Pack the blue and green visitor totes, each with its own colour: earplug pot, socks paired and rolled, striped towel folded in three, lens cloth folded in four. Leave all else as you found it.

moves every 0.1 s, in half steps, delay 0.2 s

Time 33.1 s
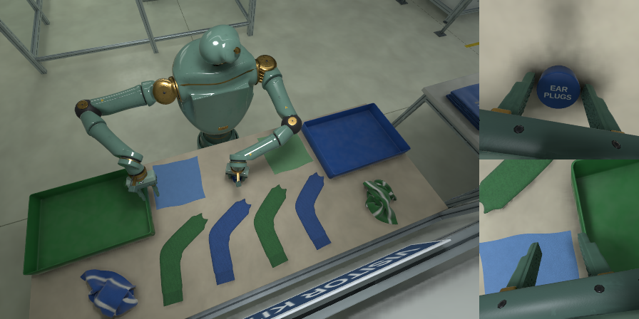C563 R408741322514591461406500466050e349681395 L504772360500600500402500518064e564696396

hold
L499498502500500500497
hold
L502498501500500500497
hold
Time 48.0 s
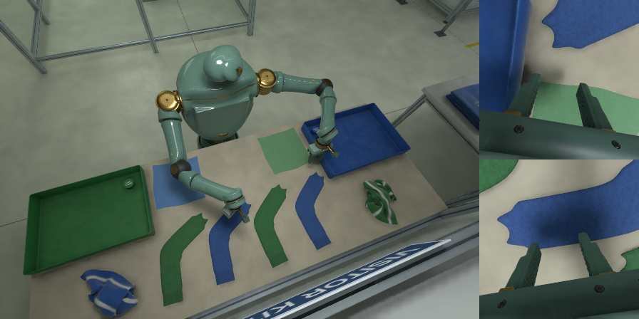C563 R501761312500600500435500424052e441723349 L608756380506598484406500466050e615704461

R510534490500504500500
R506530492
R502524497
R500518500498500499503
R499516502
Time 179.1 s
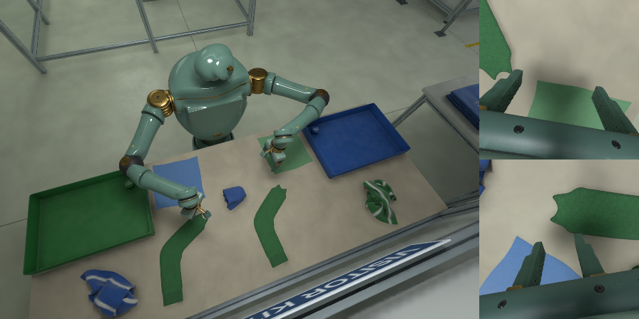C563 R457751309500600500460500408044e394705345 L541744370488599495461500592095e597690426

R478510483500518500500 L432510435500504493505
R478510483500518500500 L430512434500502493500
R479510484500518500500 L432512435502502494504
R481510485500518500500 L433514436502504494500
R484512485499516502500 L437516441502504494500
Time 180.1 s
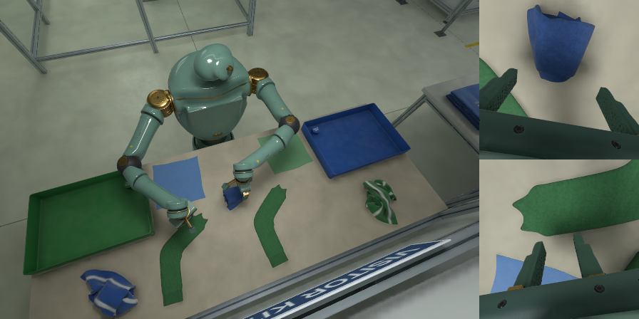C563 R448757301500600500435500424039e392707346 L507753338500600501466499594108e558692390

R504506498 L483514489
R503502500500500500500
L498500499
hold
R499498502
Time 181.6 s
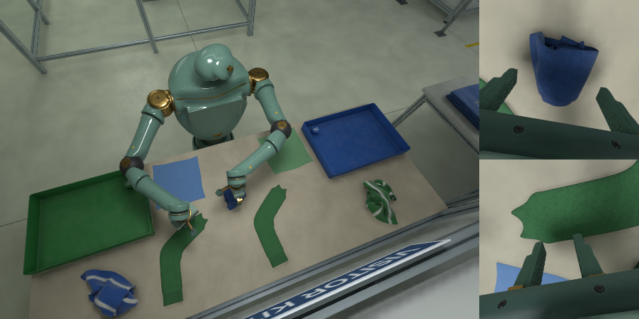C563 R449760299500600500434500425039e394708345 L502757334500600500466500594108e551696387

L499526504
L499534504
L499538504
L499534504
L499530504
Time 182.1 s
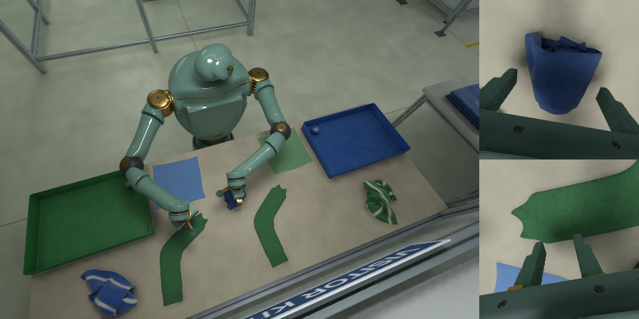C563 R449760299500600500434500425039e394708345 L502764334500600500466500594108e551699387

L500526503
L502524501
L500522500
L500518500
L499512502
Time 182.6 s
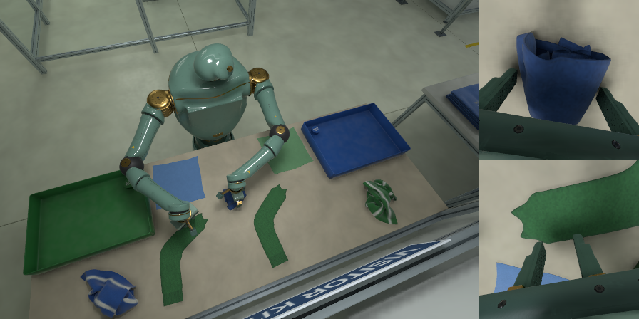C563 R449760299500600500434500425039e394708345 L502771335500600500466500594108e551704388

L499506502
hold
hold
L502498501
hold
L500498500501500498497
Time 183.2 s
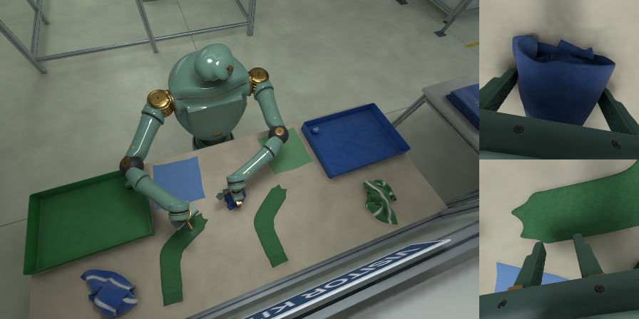C563 R449760299500600500434500425039e394708345 L501774335500600500466500594108e550706388

hold
L499498502500500500497
hold
L500498503500500500497
L500500500
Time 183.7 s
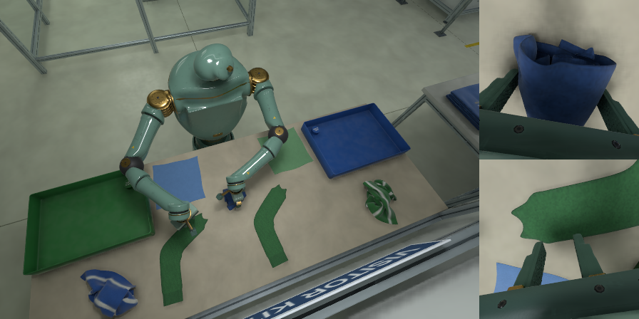C563 R449760299500600500434500425039e394708345 L502774335500600500466500594102e550706387

L500500500500500500497
hold
L500498503500500500497
hold
L499498502500500500497
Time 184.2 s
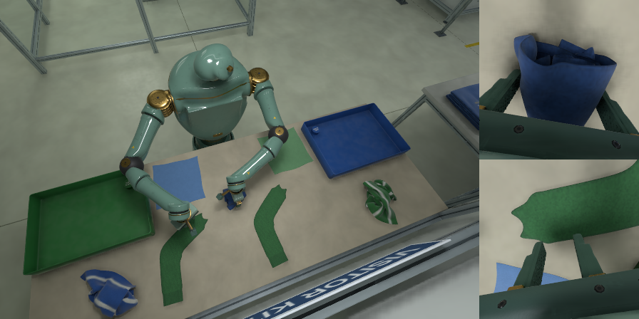C563 R449760299500600500434500425039e394708345 L502774335500600500466500594096e550706388

hold
L500498500500500500497
hold
L499500502500500500497
L499500502
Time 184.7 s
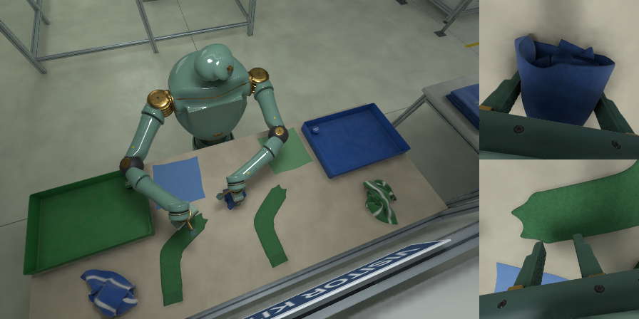C563 R449760299500600500434500425039e394708345 L502773335500600500466500594087e550706388

L499500502500500500497
hold
hold
hold
L502498501500500500497
hold
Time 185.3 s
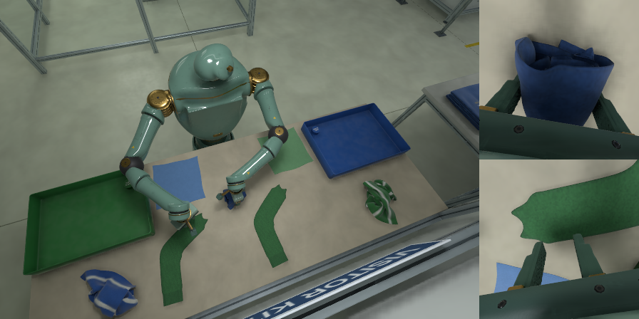C563 R449760299500600500434500425039e394708345 L501774335500600500466500594081e550706387

L500498500498500499497
hold
L499498502500500500497
hold
L502500501500500500497
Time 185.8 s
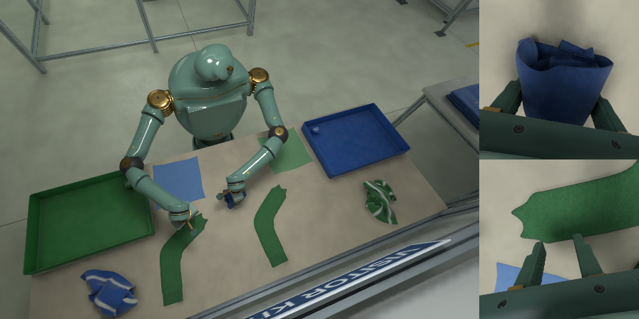C563 R449760299500600500434500425039e394708345 L502774335501600500466500594075e550706387

hold
L499500502500500500497
L499498502
hold
hold
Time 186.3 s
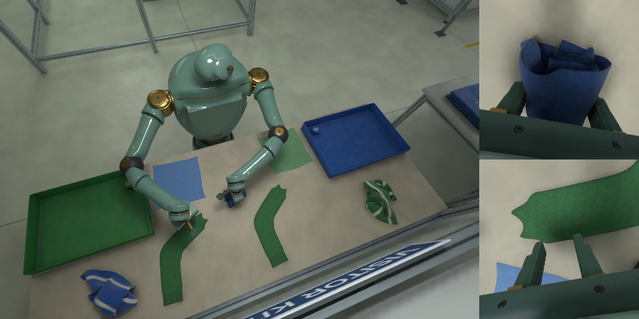C563 R449760299500600500434500425039e394708345 L502774335501600500466500594066e550706387

L500498500499500502497
hold
L500500503500500500497
hold
L500500500500500500497
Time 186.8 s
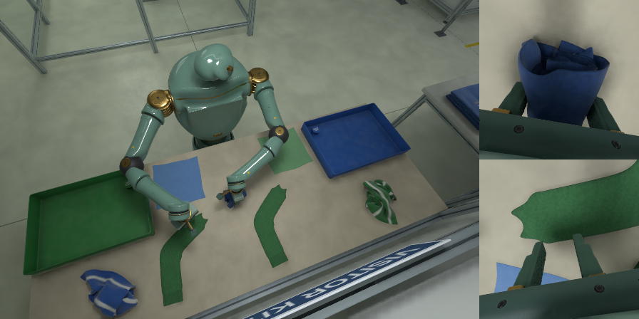C563 R449760299500600500434500425039e394708345 L502773335500600500466500594060e550706388

L500498500
L500498500500500500497
hold
L499500502500500500497
hold
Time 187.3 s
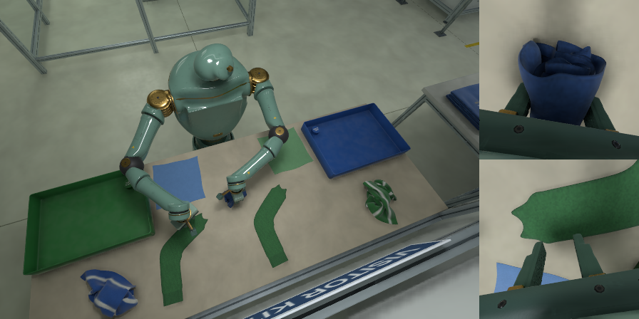C563 R449760299500600500434500425039e394708345 L502773335500600500466500594054e550706388

hold
L502498501500500500497
hold
L500498500500500500497
hold
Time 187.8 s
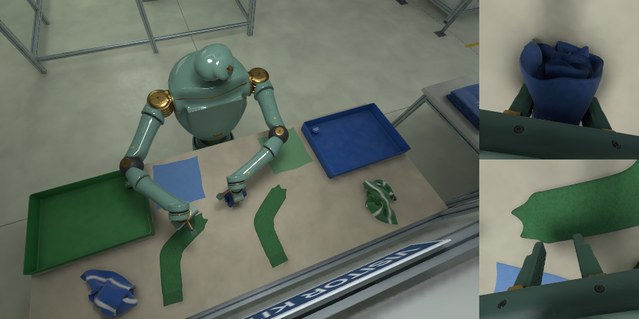C563 R449760299500600500434500425039e394708345 L502773335500600500466500594049e550706388

L499500502500500500497
hold
L499500502498500499497
hold
L500498500500500500497
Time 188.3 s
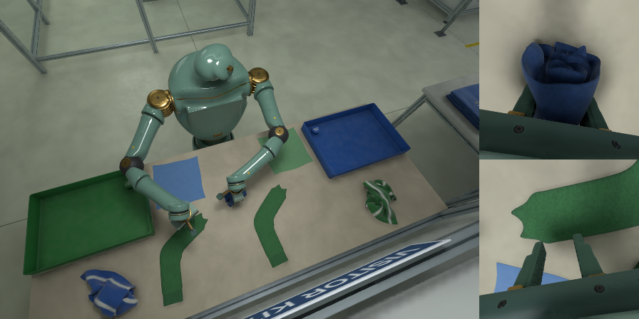C563 R449760299500600500434500425039e394708345 L502774335500600500466500594041e550706388

hold
hold
hold
L500500503500500500497
hold
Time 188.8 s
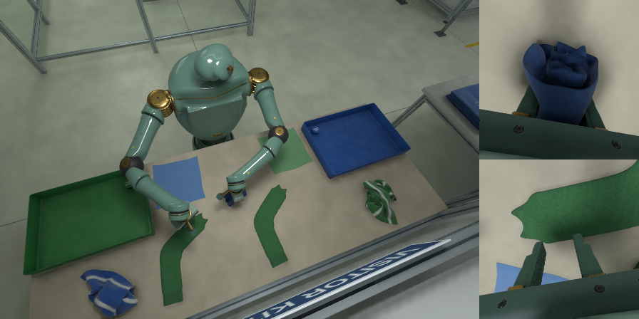C563 R449760299500600500434500425039e394708345 L502773335500600500466500594038e550706388

L502500501500500500497
L500498500
L500498500500500500497
hold
L499500502500500500497
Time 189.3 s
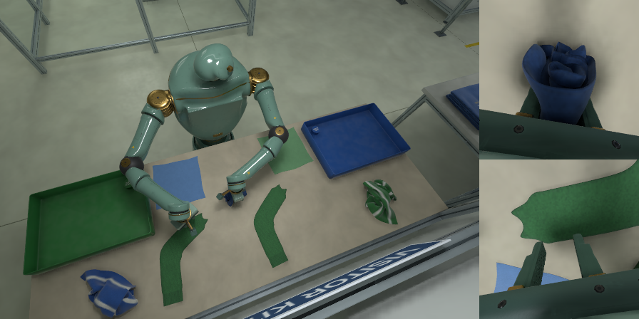C563 R449760299500600500434500425039e394708345 L502773335500600500466500594031e550706388

hold
L499500502500500500497
hold
hold
hold
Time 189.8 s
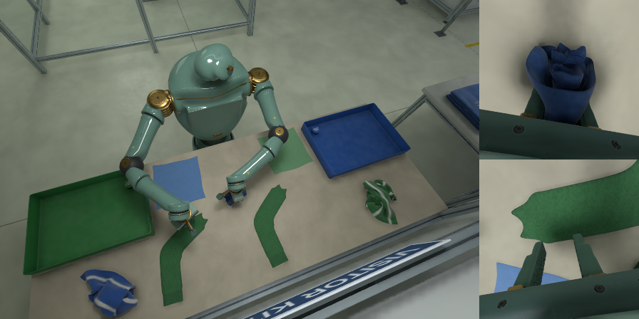C563 R449760299500600500434500425039e394708345 L501774335500600500466500594027e550706388

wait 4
L502492501
L503484502
L504472505
L505464506
L507456508
L511450509500498500500
L518450516500496500500
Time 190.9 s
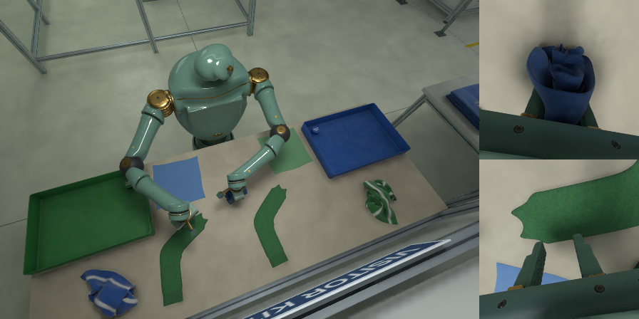C563 R449760299500600500434500425039e394708345 L502769335500600500466500594027e552703388

L529456522500494500500
L540462530500490500500
L549468538500486500500
L557470544501482498500
L562472548503480500500
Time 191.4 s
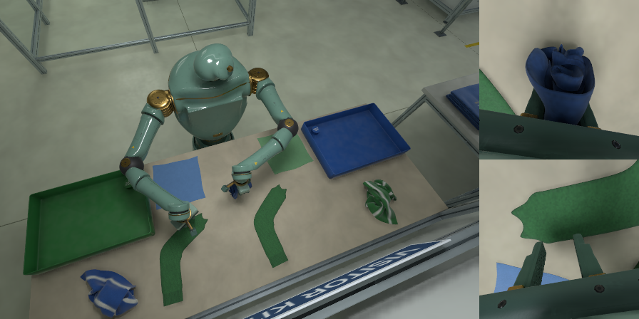C563 R449760299500600500434500425039e394708345 L508757340500600499462501592027e560695391

L563472549502480501500
L565474550502480501500
L565474550503482500500
L563474549501482498500
L565478550501480498500
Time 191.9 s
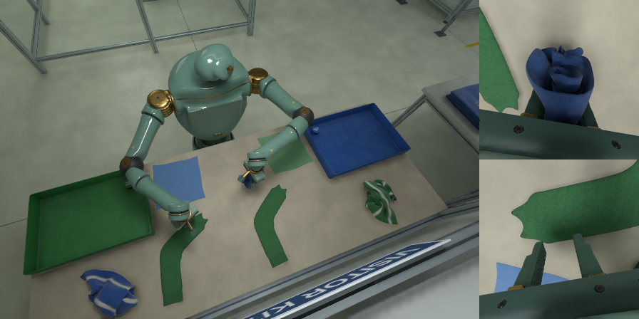C563 R449760299500600500434500425039e394708345 L524750352500600499447501585027e577689402

L569482551503478500500
L574488552503476500500
L575492553501474498500
L577496554500474500500
L579496555502472501500
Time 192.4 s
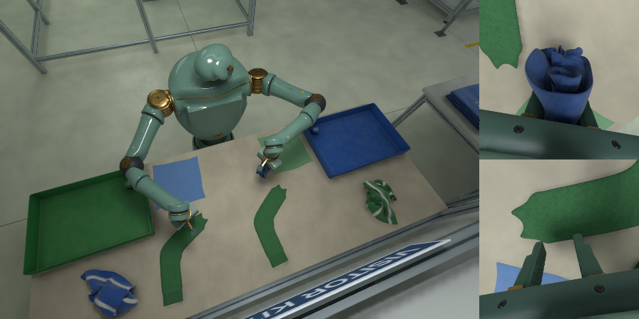C563 R449760299500600500434500425039e394708345 L542745364500600500433500574026e591684418

L581498555503472500500
L580498554501472498500
L577500554501474498500
L579500555500472500500
L581498555502472501500
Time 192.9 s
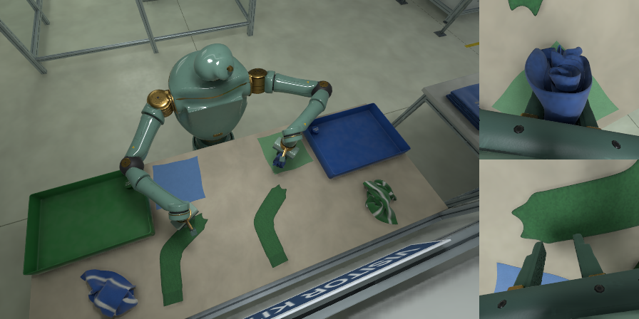C563 R449760299500600500434500425039e394708345 L562744378500600499417500556026e602685439

L580498554503474500500
L578498553501474498500
L580498554501472498500
L580498554500472500500
L579498555500474500500
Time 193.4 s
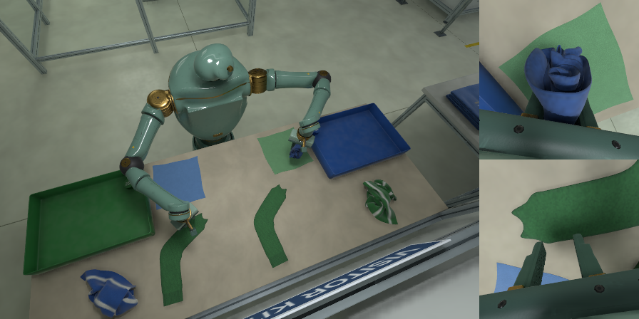C563 R449760299500600500434500425039e394708345 L582744392500600500406500534026e606690461

L577498554501474498500
L580498554501472498500
L580500554501472498500
L579500555500474500500
L577498554500476500500
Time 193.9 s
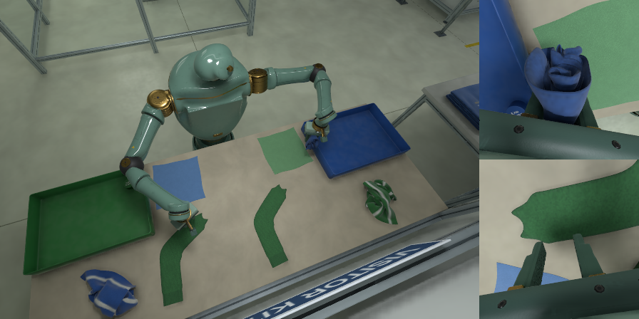C563 R449760299500600500434500425039e394708345 L603744405500600499401500510026e604695479

L575500553501476498500
L573502553501478498500
Re500500500 L571504552501480498500e492516524
L568506552500482500500
L565508550500486500500
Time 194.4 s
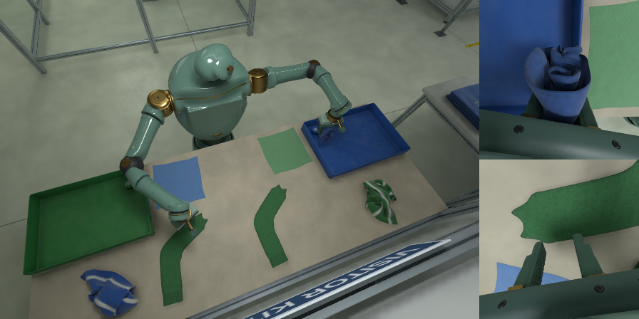C563 R449760299500600500434500425039e394708345 L623744419500600500401500488026e601698489

L564510552501488498500
L564510552500488497500
L564510552500486497500
L562510550501488498500
L556516543501490498500
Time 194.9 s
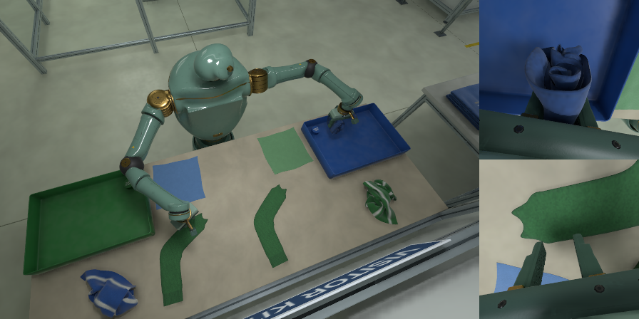C563 R449760299500600500434500425039e394708345 L640746433500600500403499475026e599700493

L546524535501490498500
L532534524
L519542515500496497500
L508546506
L503542502e498508499
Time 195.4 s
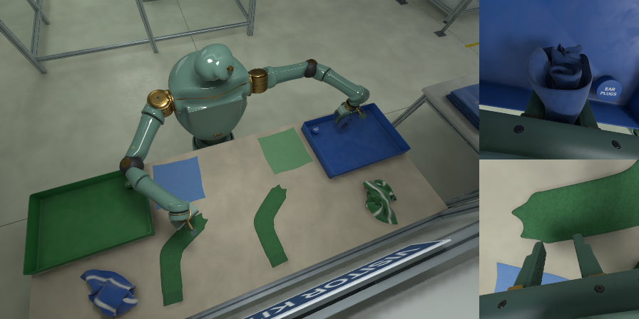C563 R449760299500600500434500425039e394708345 L653752443499600500406500467026e600700492

L500532500500500500500e500508497
L498520499
L498510499
hold
hold
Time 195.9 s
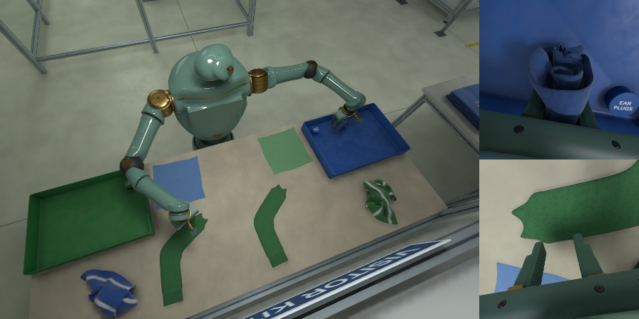C563 R449760299500600500434500425039e394708345 L654762444500600500406500466026e600701492

hold
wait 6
L496506502
L493514500
L490522500
L488526499
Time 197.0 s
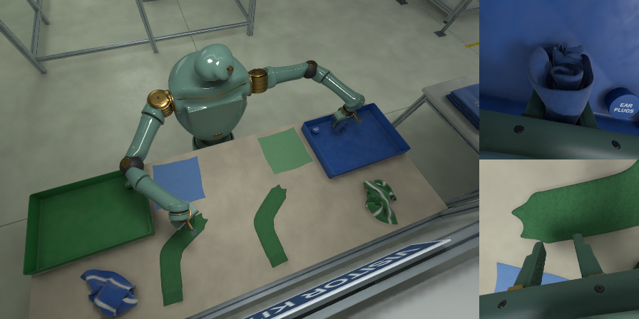C563 R449760299500600500434500425039e394708345 L654763444500600500406500466026e600701492

L486524499
L482520497
L484516495
L485514493
L488512496
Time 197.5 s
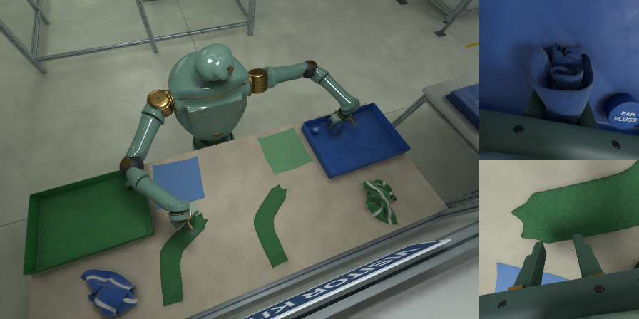C563 R449760299500600500434500425039e394708345 L650769443500600500406500466026e599702493

L491510498500500500505
L494506501
L497502500
hold
L500500500500500500511
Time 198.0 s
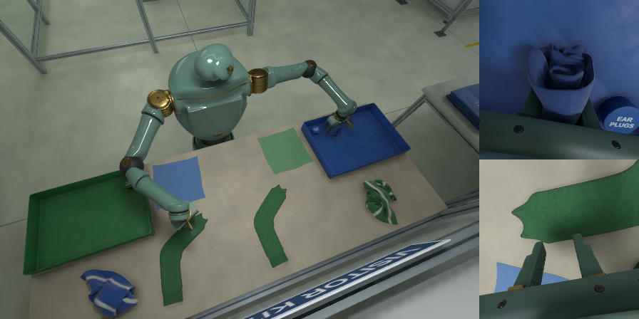C563 R449760299500600500434500425039e394708345 L648772442500600500406500466032e599702494

hold
L499500502500500500512
L499498502
L499498502500500500512
L500498500
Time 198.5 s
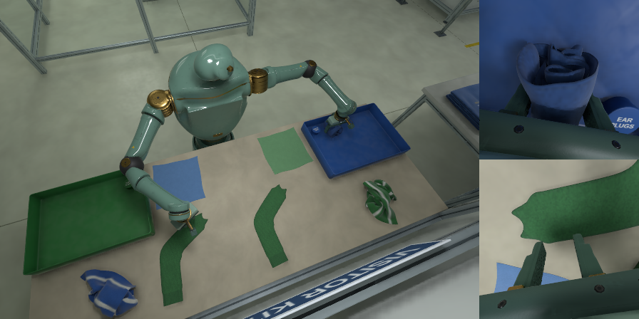C563 R449760299500600500434500425039e394708345 L648772442500600500406500466055e599702494

L500500500500500500511
hold
L499498502500500500507
hold
hold
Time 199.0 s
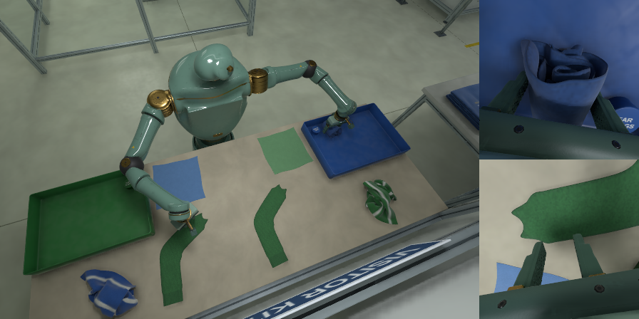C563 R449760299500600500434500425039e394708345 L648772442500600500406500466085e599702494

L500500500
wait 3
L500490500
L500480500
L500468500
L500458500
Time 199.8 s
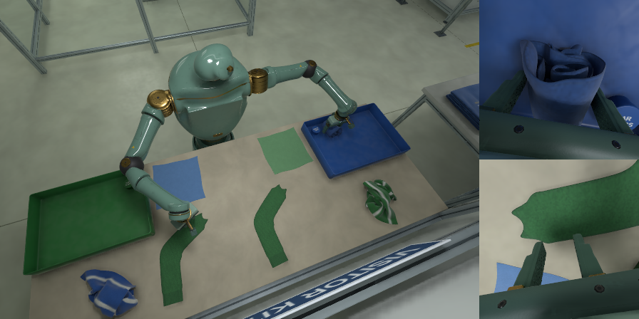C563 R449760299500600500434500425039e394708345 L648771442500600500406500466085e599702494

L500454500
L498452499
L497450500e498502503
L494446501e498506503
L487442500
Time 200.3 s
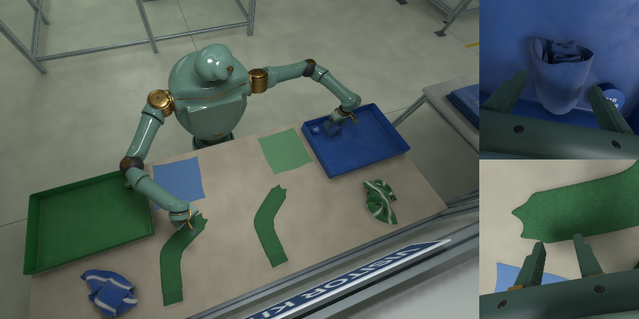C563 R449760299500600500434500425039e394708345 L648760442501600500406501466085e598701495

L483440499
L484450501
L489466501
L492484501
L497494500
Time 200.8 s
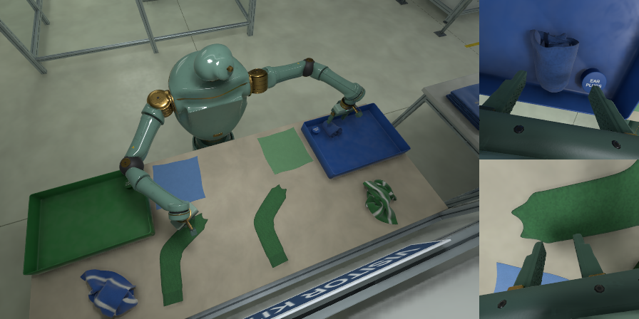C563 R449760299500600500434500425039e394708345 L645746442501600500406501466085e598702496

hold
hold
R503502500 L491498485499498502497
R506504499 L480498467499494502488
R508510499 L469496441500488500500
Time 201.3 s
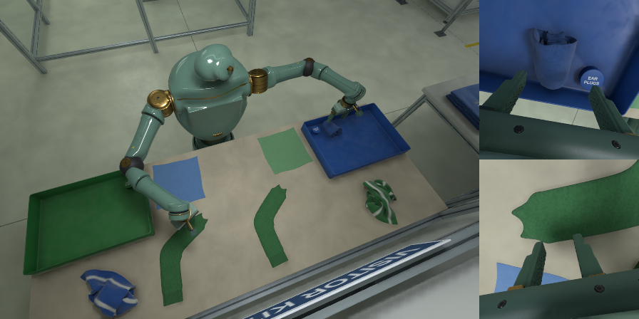C563 R449760299500600500434500425039e394708345 L644745441500600500406500465082e598701496

R511514499 L461494422500482500492
R512516497 L456494413500480500500
R512514497 L453496413500482500493
R511514499 L452496415500482500500
R510514497 L449498415499482502494
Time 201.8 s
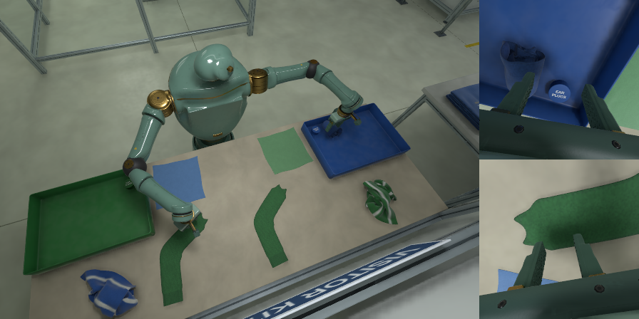C563 R452763299500600500434500425039e396710345 L635744424500600500412500453058e601698489

R507514498 L445500417499482502500
R503512500 L441504419500484500495e511482443
R502512501 L440504421500486500500e510478437
R502512501 L437502421500486500494e506478436
R503514500 L437504421499484502500
